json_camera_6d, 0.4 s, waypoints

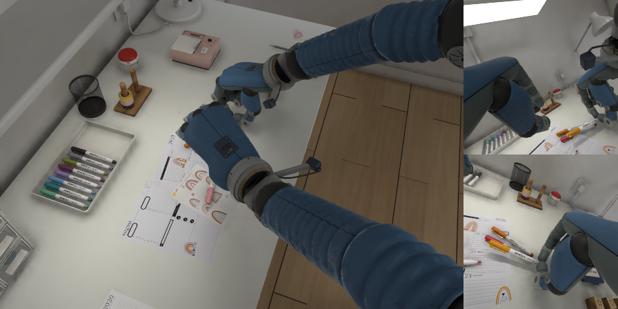R 5 -108 1157, -11 61 79, -77 -55 31, 0, tips 30 61 176, 34 87 179, 11 71 106, -19 67 94. L -55 -48 936, -27 -2 96, 56 81 17, 13, tips 26 -47 198, 29 -102 200, 11 -70 120, -19 -64 107. Camera 897, 1 -59 -81
{"right": {"position": [0.005, -0.108, 1.157], "rotation": [-0.625, 0.573, -0.529, -0.772, -0.552, 0.315], "gripper": 0.000, "thumb": [0.030, 0.061, 0.176], "index": [0.034, 0.087, 0.179], "middle": [0.011, 0.071, 0.106], "ring": [-0.019, 0.067, 0.094]}, "left": {"position": [-0.055, -0.048, 0.936], "rotation": [0.783, -0.586, 0.208, 0.561, 0.810, 0.172], "gripper": 0.013, "thumb": [0.026, -0.047, 0.198], "index": [0.029, -0.102, 0.200], "middle": [0.011, -0.070, 0.120], "ring": [-0.019, -0.064, 0.107]}}

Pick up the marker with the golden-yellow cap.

{"right": {"position": [0.006, -0.118, 1.142], "rotation": [-0.531, 0.449, -0.719, -0.759, -0.629, 0.169], "gripper": 0.000, "thumb": [0.032, 0.072, 0.171], "index": [0.036, 0.075, 0.172], "middle": [0.011, 0.071, 0.105], "ring": [-0.019, 0.068, 0.093]}, "left": {"position": [-0.055, -0.047, 0.936], "rotation": [0.782, -0.587, 0.207, 0.562, 0.809, 0.172], "gripper": 0.013, "thumb": [0.027, -0.047, 0.198], "index": [0.028, -0.103, 0.200], "middle": [0.011, -0.070, 0.119], "ring": [-0.019, -0.065, 0.106]}}
